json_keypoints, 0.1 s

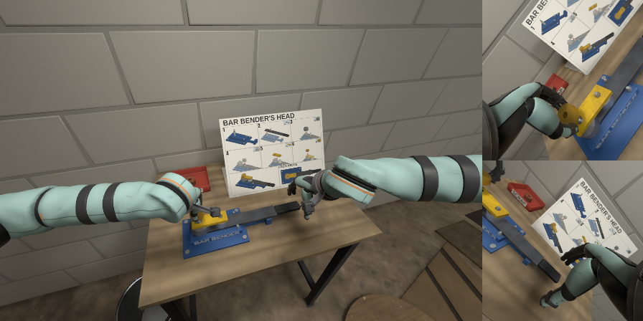R 482 -161 154, 0 0 -100, 97 25 0, 71, tips 13 -2 105, 18 81 106, 4 81 105. L 481 121 117, 1 0 -100, -100 -8 -1, 34, tips 13 -15 104, 18 -62 105, 3 -62 106. Base. Camera 159 -1 549, 79 -1 -61, -1 -100 0
{"right": {"points": [481.9, -161.6, 273.7, 438.3, -172.6, 153.5, 526.0, -149.6, 153.8], "thumb": [12.9, -2.4, 104.6], "index": [18.3, 81.0, 105.8], "middle": [3.8, 80.7, 105.4]}, "left": {"points": [480.9, 120.2, 236.7, 454.3, 118.4, 116.5, 508.7, 122.8, 116.8], "thumb": [12.6, -15.1, 104.3], "index": [17.8, -61.9, 105.3], "middle": [3.0, -62.4, 105.6]}, "base": [0.0, 0.0, 0.000]}

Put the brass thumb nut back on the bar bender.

{"right": {"points": [481.9, -161.8, 273.7, 438.3, -172.8, 153.6, 526.0, -149.8, 153.9], "thumb": [12.6, -1.9, 104.6], "index": [18.2, 81.4, 105.7], "middle": [3.9, 81.6, 105.3]}, "left": {"points": [481.5, 120.5, 235.1, 462.3, 119.3, 115.0, 502.0, 122.5, 115.2], "thumb": [13.6, -35.1, 100.3], "index": [17.1, -49.7, 102.5], "middle": [3.4, -55.1, 103.5]}, "base": [0.2, 0.0, 0.000]}
